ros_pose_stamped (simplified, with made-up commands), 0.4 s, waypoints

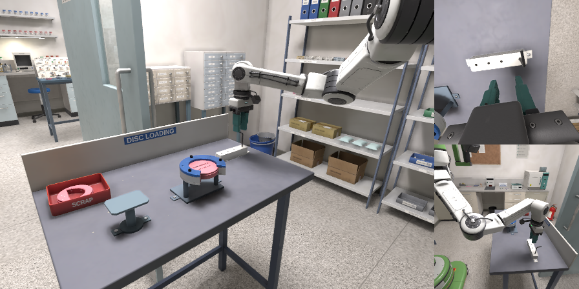R 870 -130 131, -1 1 -100, 4 -100 -1, 32. Base. Camera 179 586 441, 71 -61 -36, -65 -76 2
pose: {position: {x: 0.8702, y: -0.1298, z: 0.1313}, orientation: {x: -1.000, y: -0.020, z: 0.002, w: 0.005}}
gripper: {position: 0.0325}
base: {forward: 0.0000, left: 0.0000, turn_left: 0.000}

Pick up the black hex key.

pose: {position: {x: 0.8861, y: -0.1680, z: 0.1288}, orientation: {x: -0.998, y: -0.059, z: 0.001, w: 0.003}}
base: {forward: 0.0001, left: 0.0001, turn_left: 0.000}
